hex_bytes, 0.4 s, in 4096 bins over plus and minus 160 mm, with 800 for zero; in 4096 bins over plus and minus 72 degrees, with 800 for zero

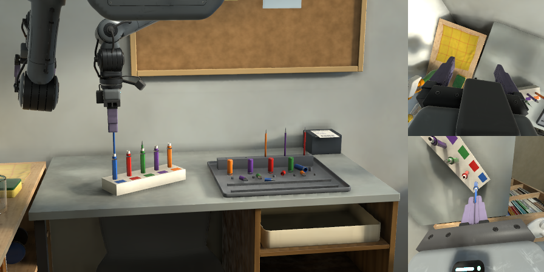R -278 379 1731, -1 100 0, 15 0 -99, 5. L -547 253 1868, -24 90 37, 94 12 30, 94. Base. Camera 579, 0 23 97, 100 0 0

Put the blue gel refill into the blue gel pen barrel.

800802AB3800800800F46800800800800800800000800800800
